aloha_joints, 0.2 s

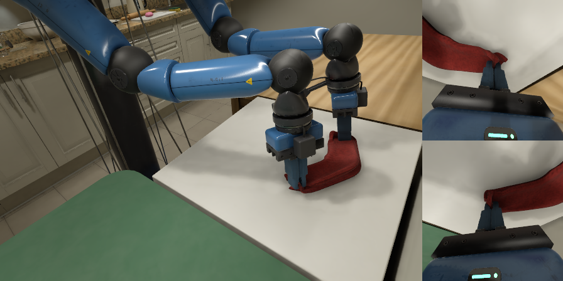R joints -21 36 60 -7 -88 54, 642 -32 819, 17 -7 -98, 55 83 3, 5. L joints -5 33 64 -3 -87 25, 669 178 819, 18 3 -98, -35 94 -3, 6. Torso joints 652. Base. Camera 783 -399 1199, -58 58 -57, 76 64 -12
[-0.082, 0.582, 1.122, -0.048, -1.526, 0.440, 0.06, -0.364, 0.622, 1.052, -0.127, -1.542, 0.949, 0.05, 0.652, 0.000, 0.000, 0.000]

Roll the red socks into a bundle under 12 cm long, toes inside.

[-0.096, 0.456, 1.325, -0.058, -1.617, 0.484, 0.04, -0.383, 0.511, 1.241, -0.128, -1.628, 0.921, 0.00, 0.652, 0.000, 0.000, 0.000]
